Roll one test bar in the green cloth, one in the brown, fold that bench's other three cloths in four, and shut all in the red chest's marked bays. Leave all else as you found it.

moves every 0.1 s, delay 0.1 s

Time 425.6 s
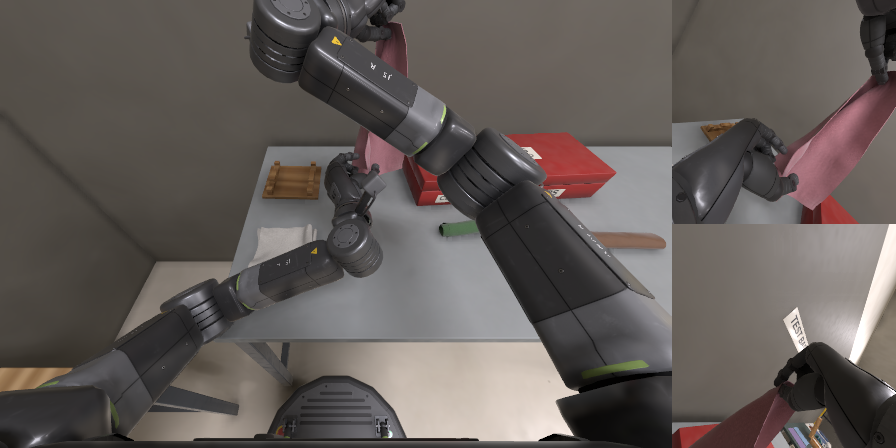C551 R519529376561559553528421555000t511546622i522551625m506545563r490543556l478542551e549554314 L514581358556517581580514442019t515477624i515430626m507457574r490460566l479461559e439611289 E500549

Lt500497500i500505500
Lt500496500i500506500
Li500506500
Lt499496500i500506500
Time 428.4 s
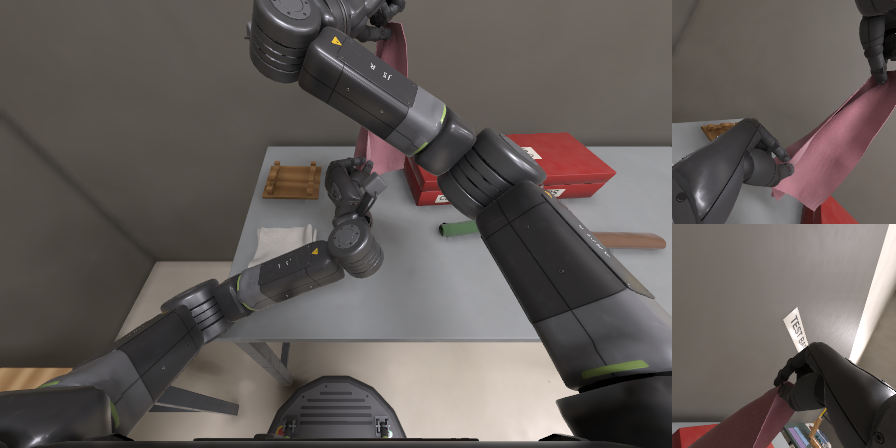C551 R519529376561559553528421555000t511546622i522551625m506545563r490543556l478542551e549554314 L514581358556517581580514442000t514462625i517449625m507456564r491459557l478459552e439611289 E500549

R503498497500494501500 L498498500499505501500m500499499
R503498496500491502500 L496497501499508502500r499498499
R505497495500488503500 L494496502498510504500
R507497495500485503500 L493495503497512505500e472488506
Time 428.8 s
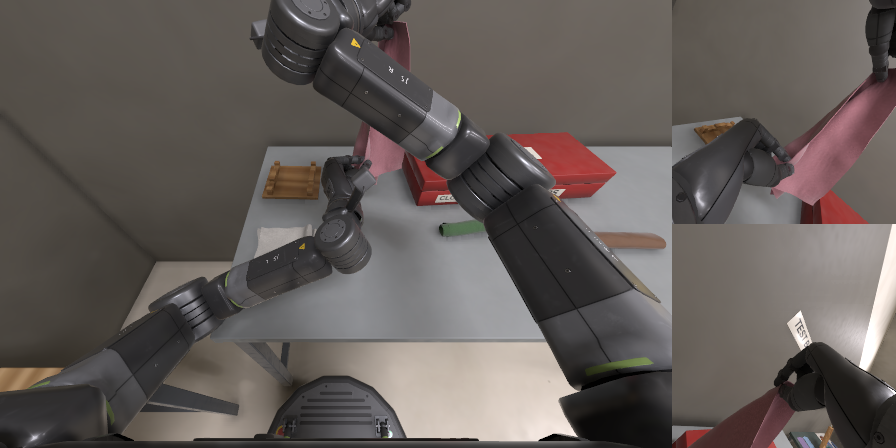C551 R520529376554560559523422558000t511546622i522551625m506545563r490543556l478542551e554556314 L513580358563520575574515434000t514462625i517450625m507455563r490457556l478458551e434610290 E500549

R509498495500484503500 L493495504497514505500e468484506
R509498494499483504500 L493495504498515506500e467483505
R509497494498483504500 L492494503498515506500e467481505
R509497494498483503500 L492494503498515507500
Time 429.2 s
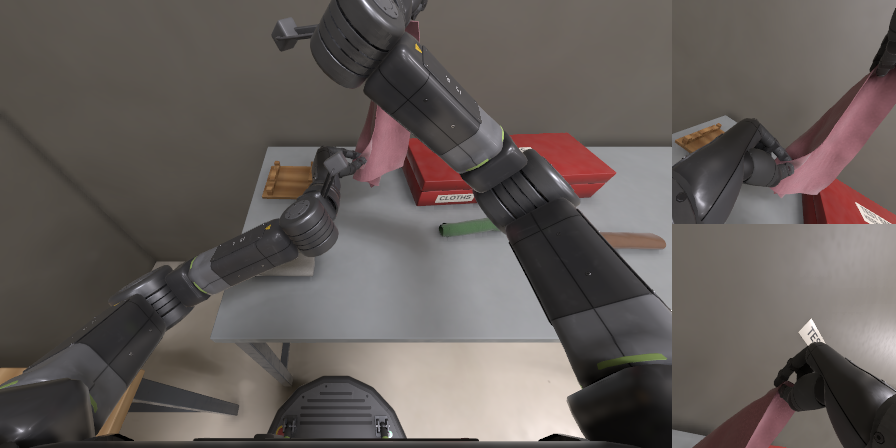C551 R523529374535563569512424563000t511546622i522551624m506545563r490543556l478542551e565562313 L510579360575529560557518420000t514461625i517450625m507455563r490457556l478458551e422604292 E500549

R509497494499484503500 L492493503498514508500
R510498495499486503500 L492493503499512508500
R510498495498488503500 L493493503499511508500
R510499495498489503500 L494493503499510508500
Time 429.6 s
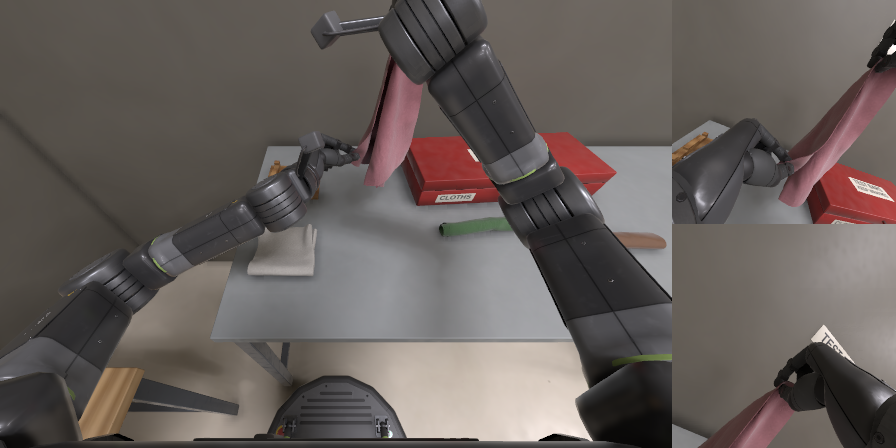C551 R526528372516566574500425567000t510546622i522550624m506545563r490543556l478542551e575567311 L507577361581539544538521410000t514461625i517450625m507455563r490457556l478458551e409594294 E500549

R511500495498489503500 L493491503500509509500
R513501496497489503500 L493491502500508510500
R513502496497489503500 L493489502501507511500
R514503495497490502500 L493488502502507512500e488470505
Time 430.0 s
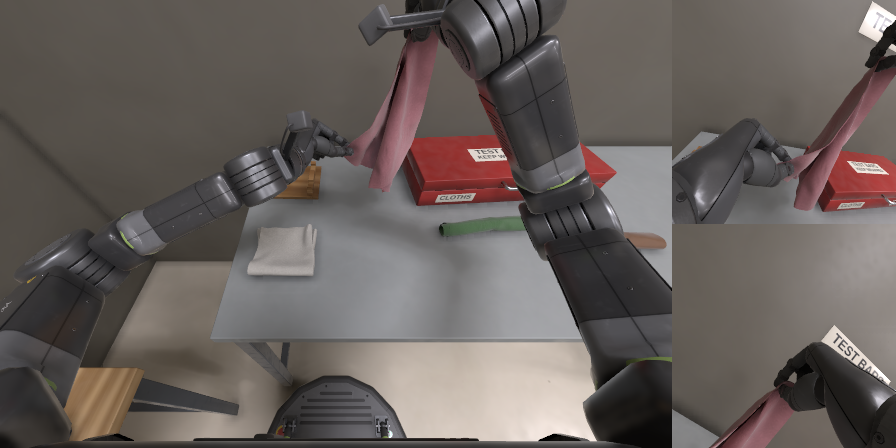C551 R530529371500569572492428569000t510546622i522550624m506545563r490543556l478542551e583570307 L504574362580550533523525406000t514461625i517450625m507455563r490457556l478458551e402584296 E500549

R514503495497491502500 L493488502502506513500e489468505
R514503495496491502500 L493487502502505513500
R514505495496492502500 L494486501503505513500
R514505496496493502500 L495486500503505513500
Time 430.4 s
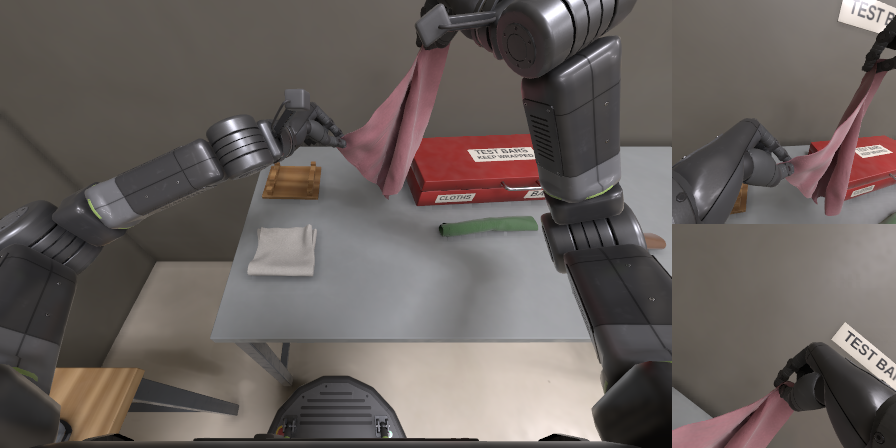C550 R536531369489573568485431571000t510546622i522550624m506545563r490543556l478542551e591574303 L501570363572564528510531405000t515461625i517450625m507455563r490457556l478458551e398571298 E500549

R513505496496495501500 L495486500504504513500
R512505495496497500500 L496487500504503513500
R511507495496498499500 L497486499504503513500
R511508496496499499500 L498485498505502513500
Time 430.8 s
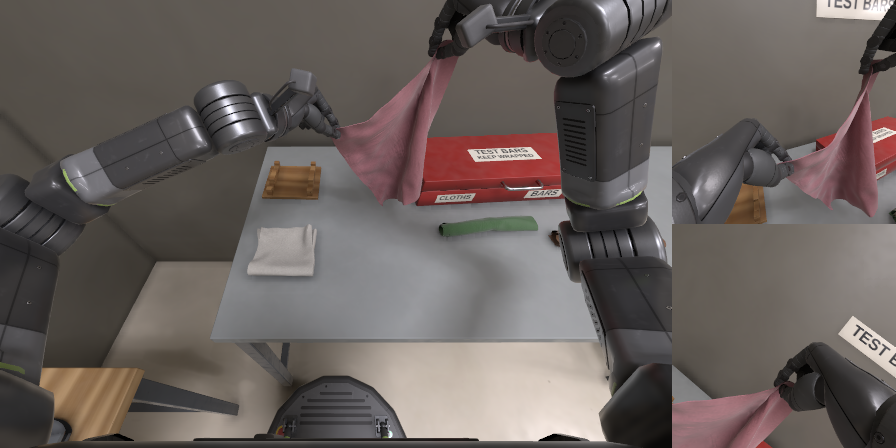C551 R541534367483576562480435574000t510546622i522550624m506545563r490543556l478542551e596575299 L498565364559575528497537407000t514461625i517450625m507455563r490457556l478458551e398561300 E500549

R511511496495500499500 L498483498506501514500
R511514495495500499500 L499481498506501515500
R511515495495500498500 L499481498506500515500e508474505
R511516495494500498500 L499481498507499515500e508474504
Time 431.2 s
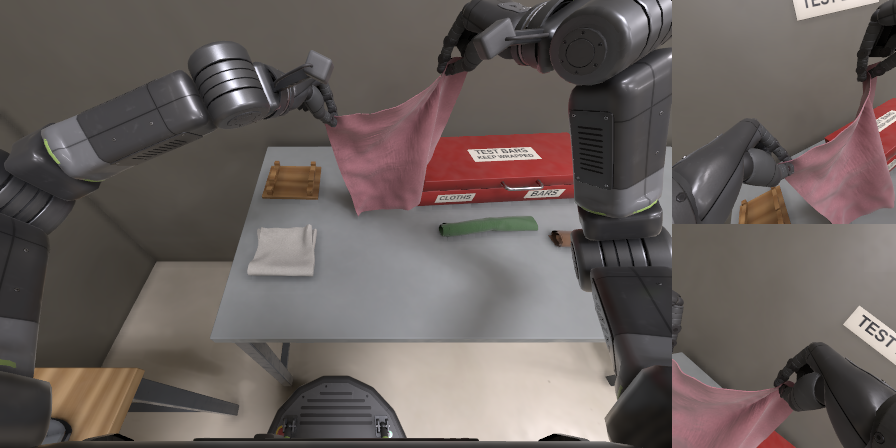C551 R546540366484581557479441578000t510546622i522550624m506545563r490543556l478542551e600577296 L497558363543584534487543411000t514461625i517450625m507455563r490457556l478458551e400552302 E500549

R510515495494500499500 L499481498507499513500
R508515496495500499500 L500483498507499512500
R506512497496500498500 L499487498506499509500
R504508497 L499491498504500506500
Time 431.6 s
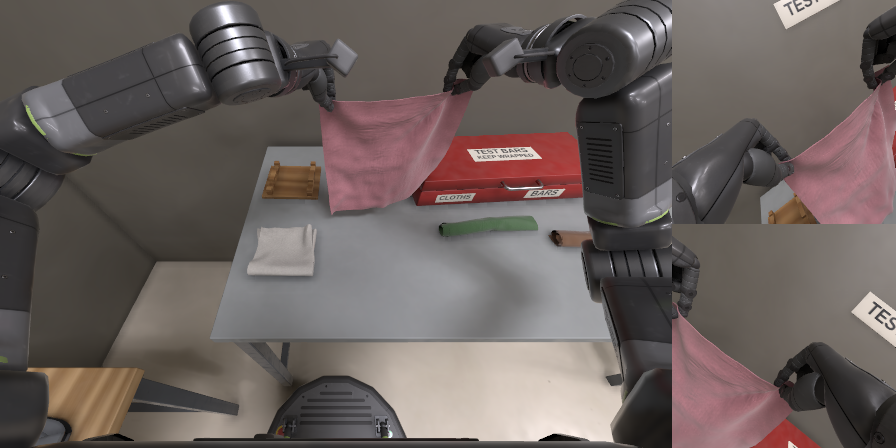C550 R550547364486586550478448583000t510546622i522550624m506545563r490543556l478542551e603579293 L496551364526586544479549415000t514461625i517450625m507455563r490457556l478458551e403543303 E500549

R502503498499500500500 L499495499502500504500
R500500499499500500500 L499497499
hold
hold
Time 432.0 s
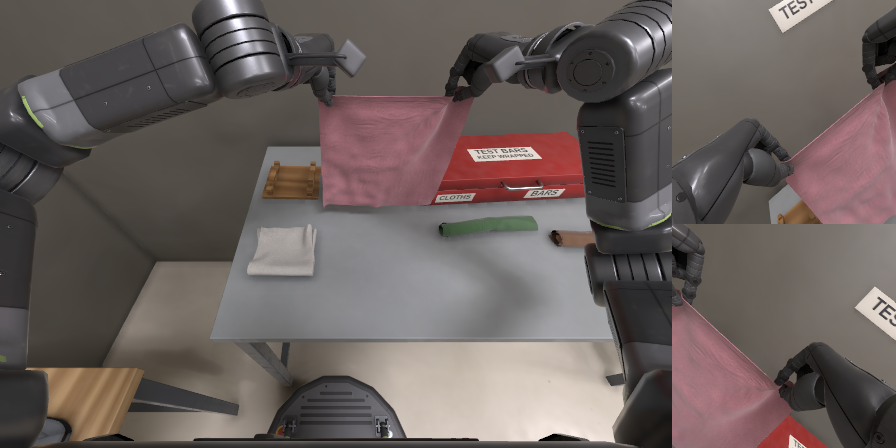C551 R551549364487587548477450584000t510546622i522550624m506545563r490543556l478542551e604580292 L496549364521586546477550416000t514461625i517450625m507455563r490457556l478458551e405540304 E500549

hold
hold
hold
L498499499
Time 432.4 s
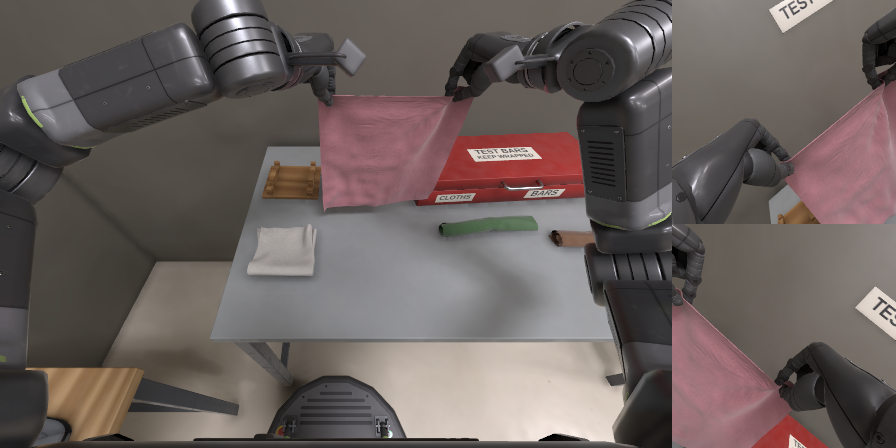C551 R551549364487587548477450584000t510546622i522550624m506545563r490543556l478542551e604580292 L496549364521586546477550416000t514461625i517450625m507455563r490457556l478458551e405540304 E500549

R498498499
hold
hold
R500499498
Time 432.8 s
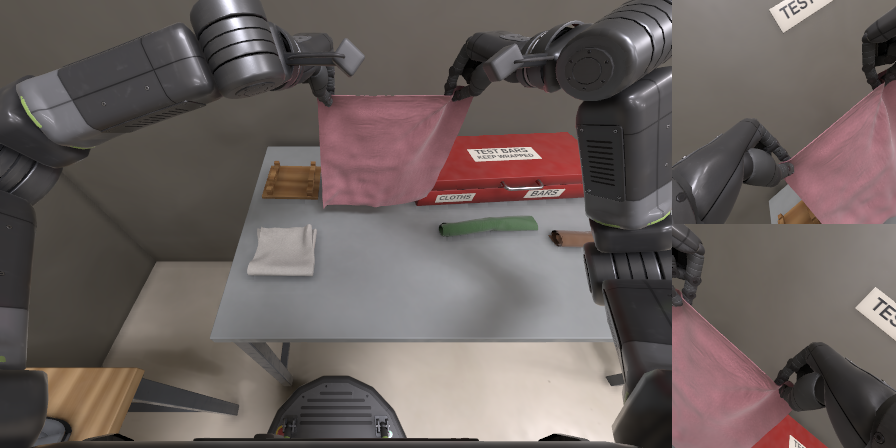C551 R551549364487587548477450584000t510546622i522550624m506545563r490543556l478542551e604580292 L496549364521586546477550416000t514461625i517450625m507455563r490457556l478458551e404540304 E500549

hold
hold
hold
hold
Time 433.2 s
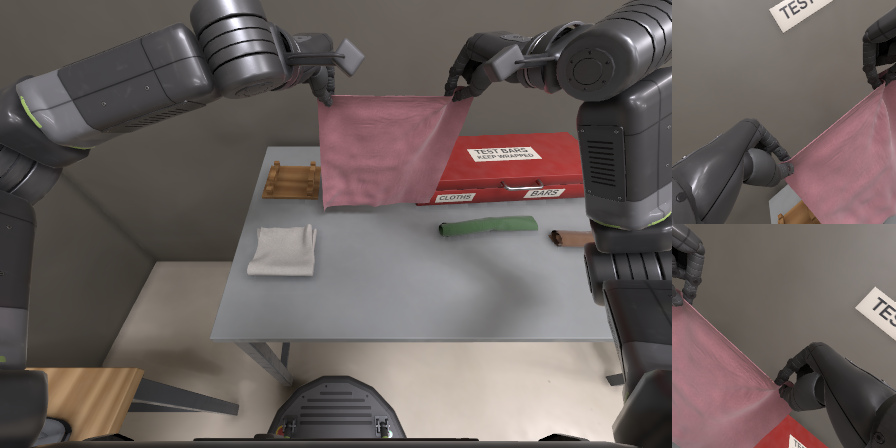C551 R551549364487587548477450584000t510546622i522550624m506545563r490543556l478542551e604580292 L496549364521586546477550416000t514461625i517450625m507455563r490457556l478458551e404540304 E500549

hold
hold
hold
hold
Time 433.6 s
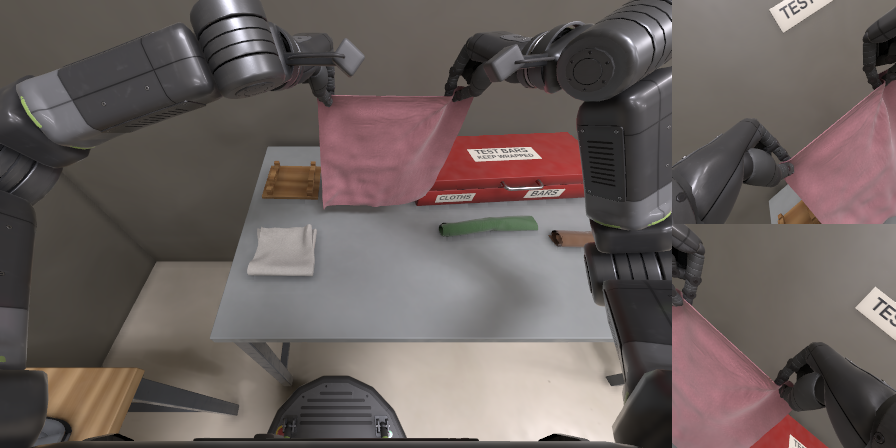C551 R551549364487587548477450584000t510546622i522550624m506545563r490543556l478542551e604580292 L496549364521586546477550416000t514461625i517450625m507455563r490457556l478458551e404540304 E500549

hold
hold
hold
hold
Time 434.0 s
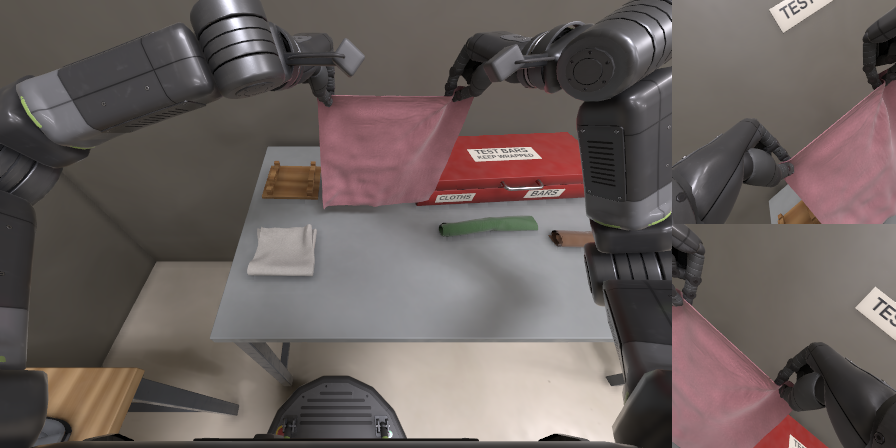C551 R551549364487587548477450584000t510546622i522550624m506545563r490543556l478542551e604580292 L496549364521586546477550416000t514461625i517450625m507455563r490457556l478458551e404540304 E500549

hold
R499499499
R499499500
R498499501 L498499500 B499499500
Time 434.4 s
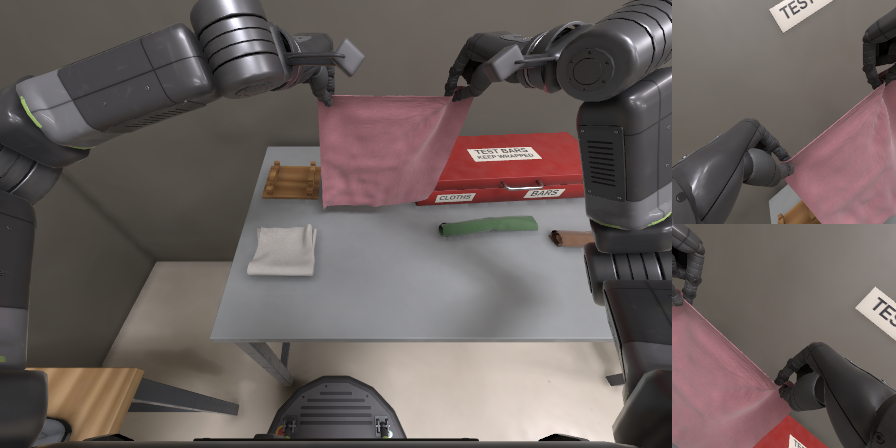C551 R551549364487587548477450584000t510546622i522550624m506545563r490543556l478542551e604580292 L496549364521586546477550416000t514461625i517450625m507455563r490457556l478458551e404540304 E500549

R498498501 L497499502 B497499500
R498498502 L497498502 B496498500
R497498502 L497498502 B496497500
R496499504 L496499504 B495497500
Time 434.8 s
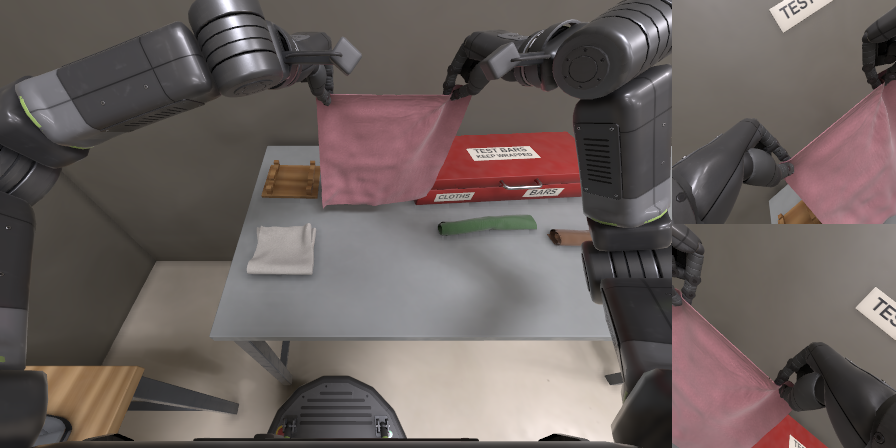C551 R551549365487587548477450584000t510546622i522550624m506545563r490543556l478542551e603579293 L495549365521586546477550416000t514461625i517450625m507455563r490457556l478458551e404540304 E500549

R496500506 L496500506 B494497500
R495499506 L495499506 B493496500
R495498507 L495498507 B492495500
R495498507 L495499507 B491495500
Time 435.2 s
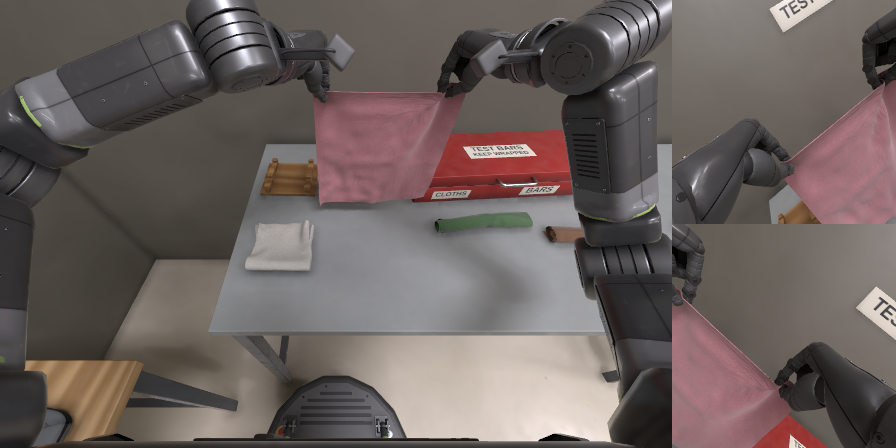C551 R549549368487587548477450584000t510546622i522550624m506545563r490543556l478542551e601579294 L493549368521586546477550416000t514461625i517450625m507455563r490457556l478458551e404541303 E500549

R494499508 L494499508 B490495500
R493499509 L493499509 B489494499
R493498510 L493499510 B489494499
R493498511501500500500 L493499510 B488494500
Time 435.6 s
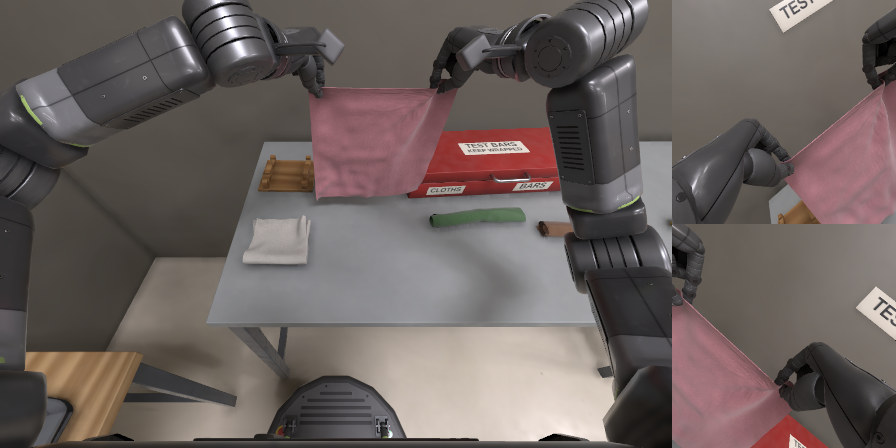C551 R546549372487587548477450584000t510546622i522550624m506545563r490543556l478542551e599578297 L491549372521586546477550416000t514461625i517450625m507455563r490457556l478458551e403542303 E500549

R493499512 L492498511e498500499 B488493500
R492499511 L492498512e499497499 B488493500
R492499512 L492498512 B487493500
R492498513 L491499513 B486492500
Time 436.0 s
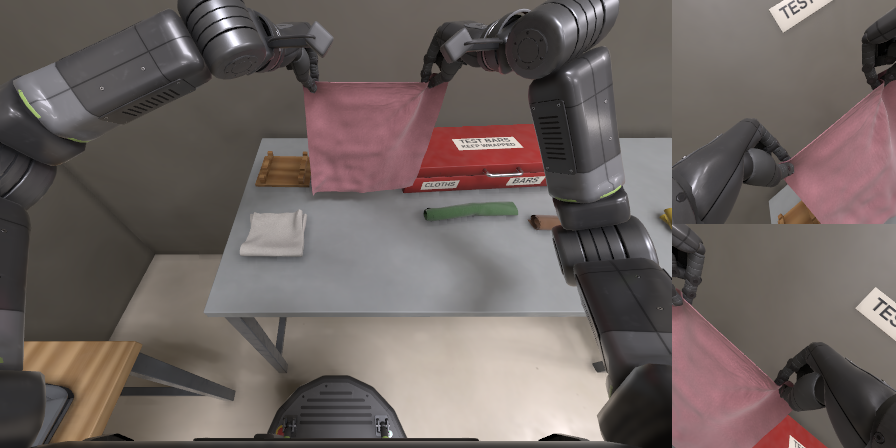C551 R543549378487587548477450584000t510546622i522550624m506545563r490543556l478542551e595578300 L488549378521586546477550416000t514461625i517450625m507455563r490457556l478458551e402541303 E500549

R491499512 L491500512 B486492500
R492498513 L492498513 B485492500
R492499513 L491498513 B485492499
R492499513 L491499513 B486492499
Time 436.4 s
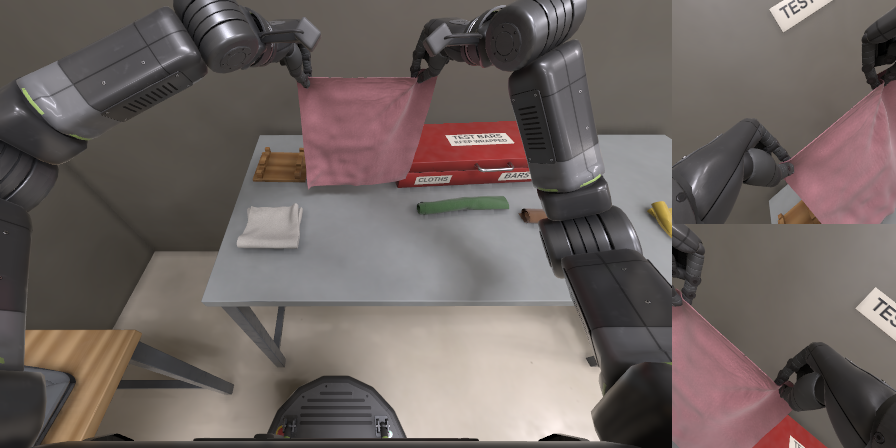C551 R539549384487587548477450584000t510546622i522550624m506545563r490543556l478542551e590576303 L484549384521586546477550416000t514461625i517450625m507455563r490457556l478458551e402542303 E500549

R491499513 L491499514 B486492500
R491499514 L491499515 B485492500
R491499514 L491498513 B485492500
R492497512 L492498511 B486492500
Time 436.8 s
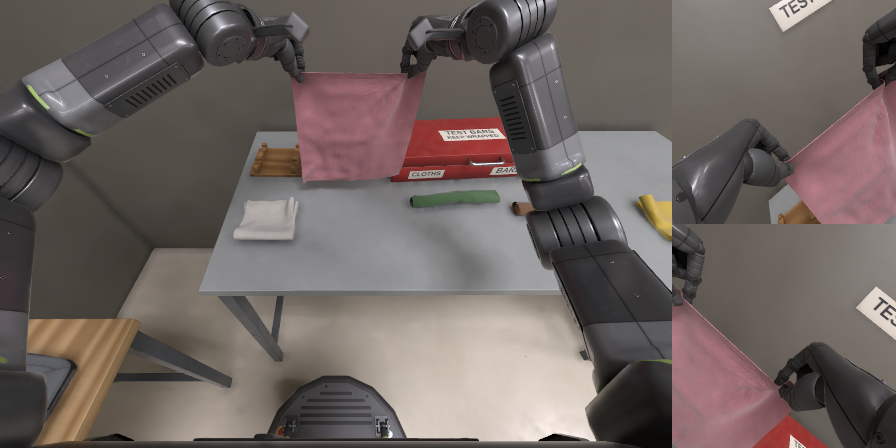C551 R536549391487587548477450584000t510546622i522550624m506545563r490543556l478542551e586574305 L480549390521586545477550416000t514461625i517450625m507455563r490457556l478458551e402543303 E500549

R492498512 L492499512 B486492500
R492499514 L492499514 B486492499
R492499513 L492499513 B486492499
R492499512 L493499512 B487493500
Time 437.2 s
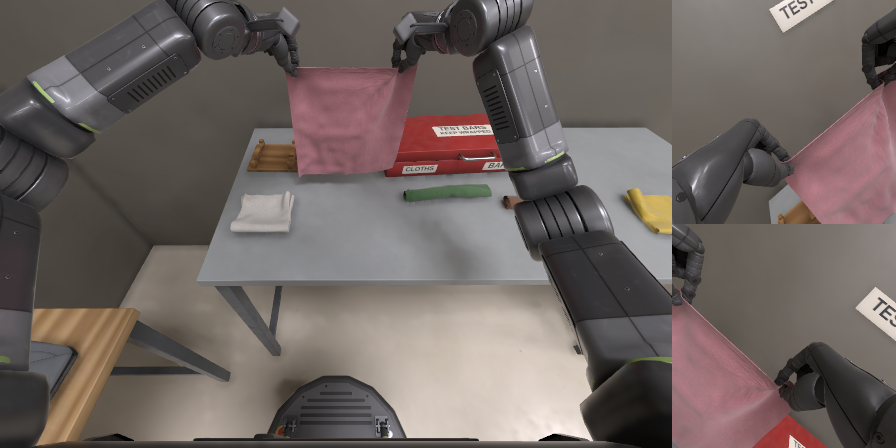C551 R532549397487587548477450584000t510546622i522550624m506545563r490543556l478542551e581572308 L477549397521586546477550416000t514461625i517450625m507455563r490457556l478458551e403543304 E500549

R492499511 L493499511 B487493500
R493498511 L492498511e504498502 B488493500
R494498510 L493499510e504498502 B488494500
R494499509 L494498510501499500500e505498503 B489494500
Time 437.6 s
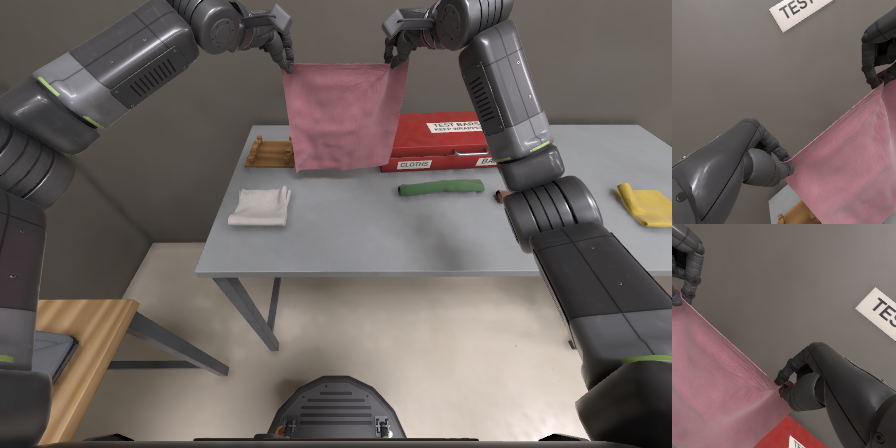C551 R529549403487587548477450584000t510546622i522550624m506545563r490543556l478542551e577569310 L473549402521586546477550416000t514461625i517450625m507455563r490457556l478458551e405543305 E500549

R494499509e493493503 L493499509 B490494500
R495498508 L495498508 B491495500
R495498508 L495498508 B491495500
R495501507 L495500507 B492495500
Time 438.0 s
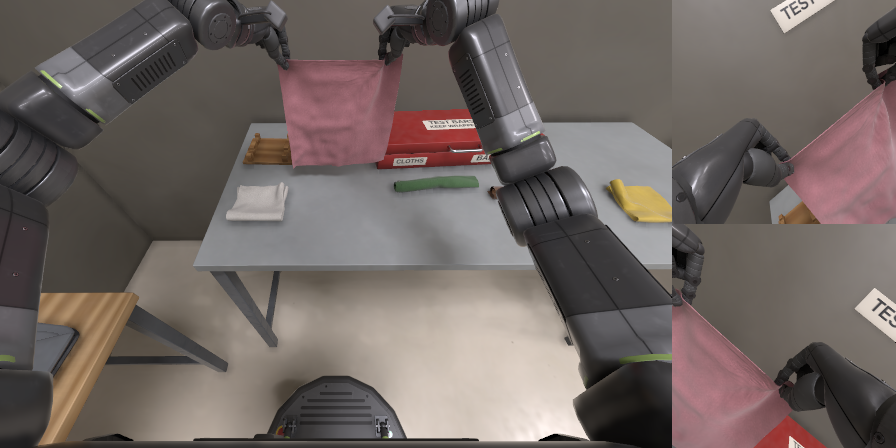C551 R526549407487587548477450584000t510546622i522550624m506545563r490543556l478542551e573566311 L471549407521586546478550416000t514461625i517450625m507455563r490457556l478458551e407542305 E500549

R496498505 L496498505 B493496500
R497498505 L497499504 B493497499
R497499504 L497499504 B494497499
R498498502 L498498503 B496497500
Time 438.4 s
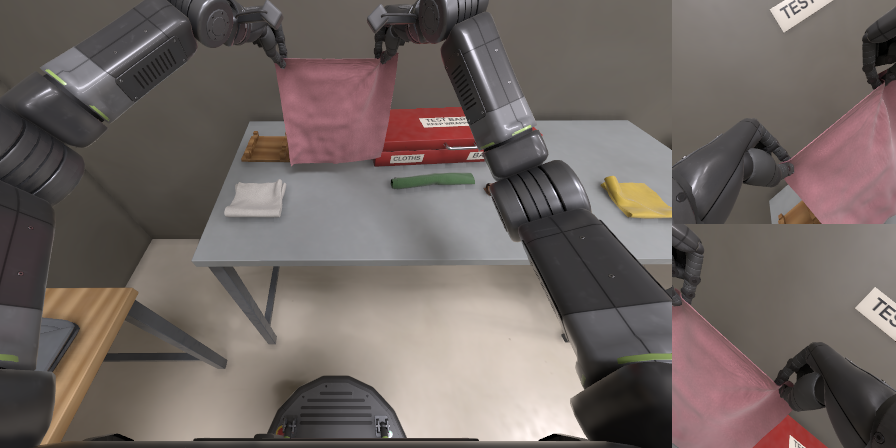C551 R524549410487587548477450584000t510546622i522550624m506545563r490543556l478542551e570565312 L469549409521586546478550416000t514461625i517450625m507455563r490457556l478458551e408542306 E500549

R499498502 L498498502 B497498500
R499499502 L499499502 B497499500
hold
hold
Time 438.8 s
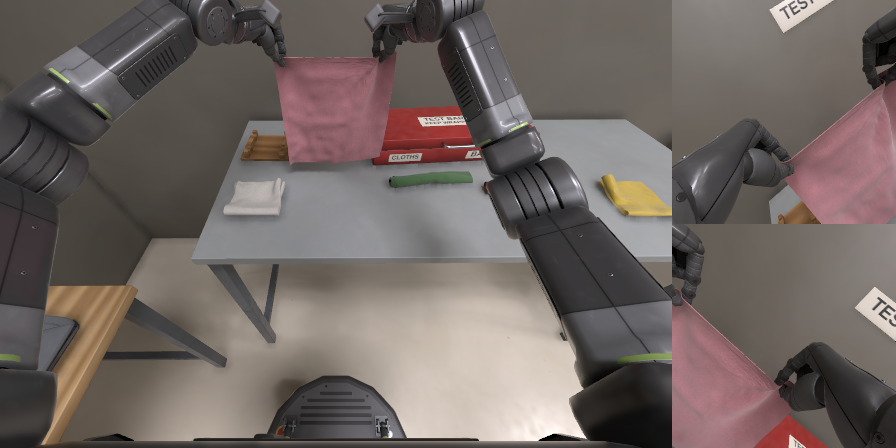C551 R524549411487587548477450584000t510546622i522550624m506545563r490543556l478542551e569564312 L468549411521586546478550416000t514461625i517450625m507455563r490457556l478458551e409542306 E500549

R500498499
hold
L500499499
hold
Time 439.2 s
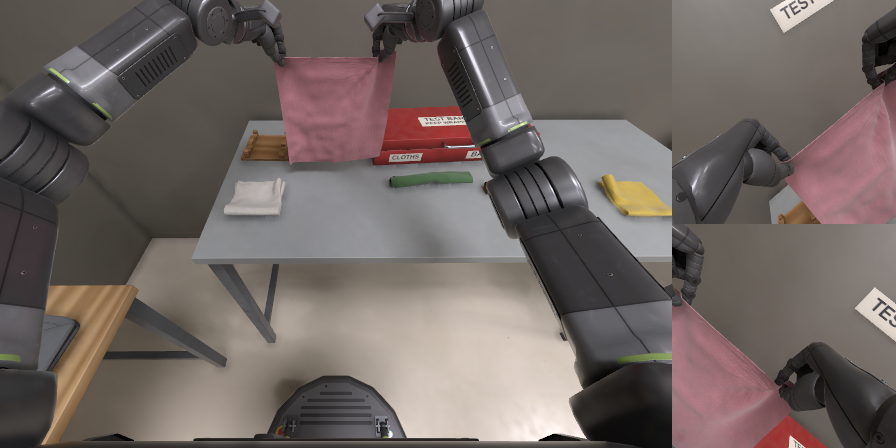C551 R523549411487587548477450583000t510546622i522550624m506545563r490543556l478542551e569563312 L468549411521586546478550416000t514461625i517450625m507455563r490457556l478458551e409542306 E500549

hold
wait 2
R501505497 L502505497
R501513494 L503512494500499501500
R502518491 L503518491
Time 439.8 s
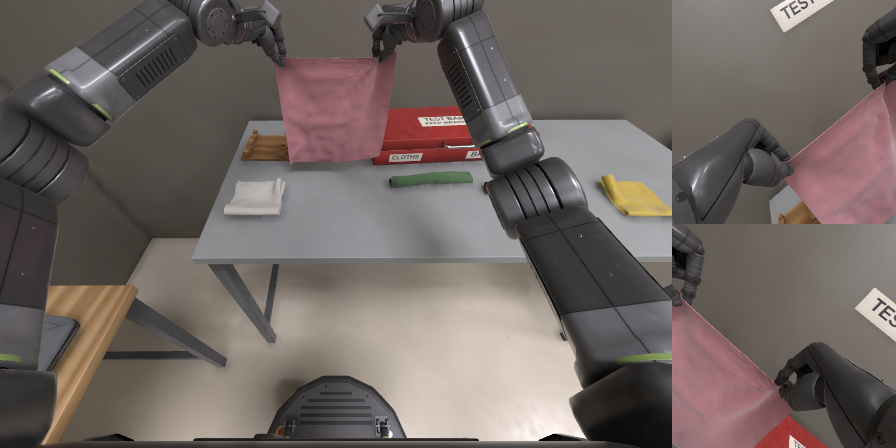C551 R524550411487586548477450583000t510546622i522550624m506545563r490543556l478542551e570564312 L468550411521586546478550417000t514461625i517450625m507455563r490457556l478458551e409543306 E500549

R502520488 L503520488500499501500
R501518484 L502517484
R500515481 L501514480
R501512477 L500512477
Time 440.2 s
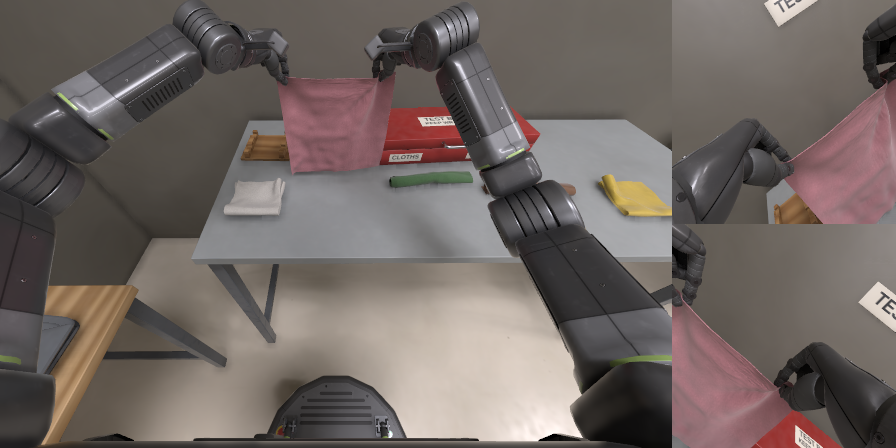C551 R524558406487586549477450583000t510546622i522550624m506545563r490543556l478542551e573573309 L469558406519586547479550416000t514461625i517450625m507455563r490457556l478458551e405547304 E500549

R501512473 L500512474
R500513471 L501513471e484506490
R501514470 L501515469
R501515471 L501515470
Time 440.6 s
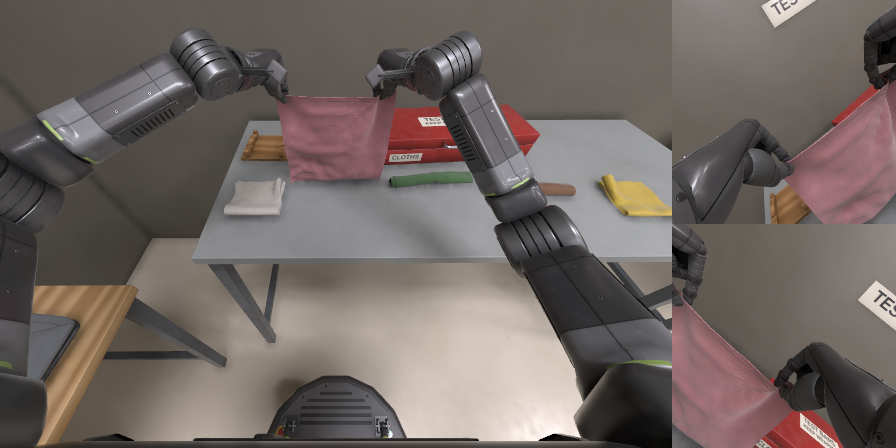C551 R524564396487586549477449583000t510546622i522550624m506545563r490543556l478542551e579582305 L469564395519586547479550416000t514461625i517450625m507455563r490457556l478458551e397551300 E500549

R500516471 L501516471
R500517473 L500517473
R500518474 L500518474
R501518475 L501517475
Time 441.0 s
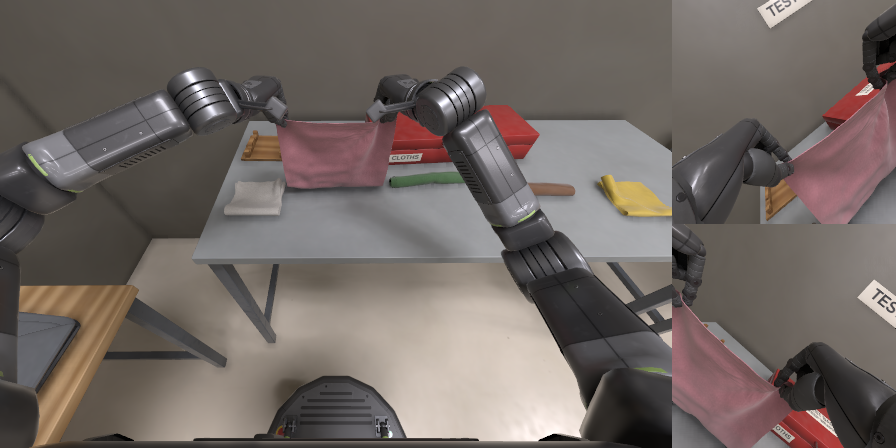C551 R524572384487586549477449583000t510546622i522550624m506545563r490543556l478542551e584590299 L469572383519586547479550416000t514461625i517450625m507455563r490457556l478458551e391556295 E500549

R501517477 L501517477
R501513482 L501513482e493504493
R500509488 L500509488
R500504494 L501504494
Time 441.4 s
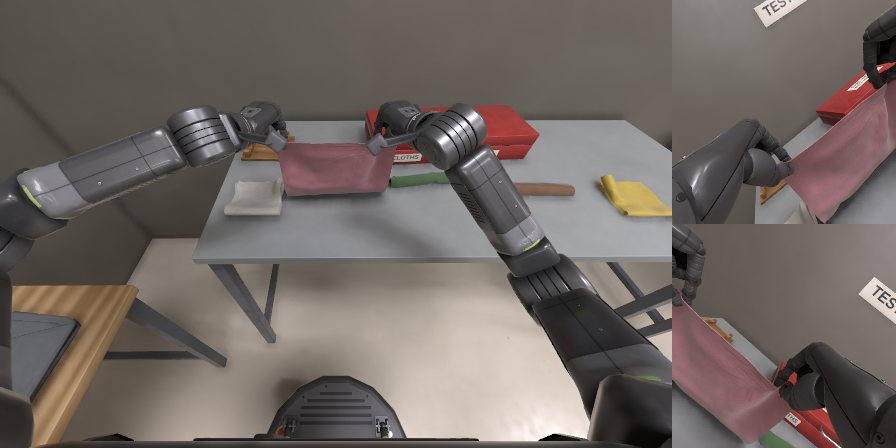C550 R524579375487586549477449583000t510546622i522550624m506545563r490543556l478542551e588597293 L469579374519586547479550416000t514461625i517450625m507455563r490457556l478458551e387560291 E500549

L500501498
hold
hold
hold
